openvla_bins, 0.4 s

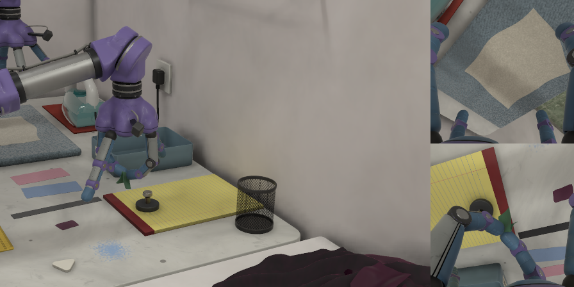R -187 71 1404, -5 94 34, -89 -20 41, 0, tips 0 -10 163, 137 0 165, 0 10 163, -138 0 164. L -556 -164 1828, -4 94 33, 53 30 -79, 195, tips 0 110 179, 110 0 179, 0 -110 179, -110 0 179. Camera 621, 5 -94 -33

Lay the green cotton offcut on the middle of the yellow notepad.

162 124 170 131 145 131 0 128 128 128 128 128 128 128 128 128 127 128 127 128 128 128 128 128 128 255 128 128 128 128 128 128 128 128 128 128 128 128
